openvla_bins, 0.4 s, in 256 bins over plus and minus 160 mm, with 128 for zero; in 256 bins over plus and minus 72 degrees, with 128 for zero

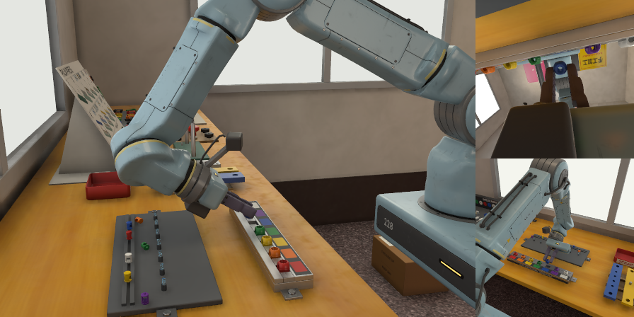R 16 84 776, 83 46 30, -21 -24 95, 18. Base. Camera 321, -1 -97 -24

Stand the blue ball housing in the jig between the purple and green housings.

131 131 132 131 131 116 0 128 128 128
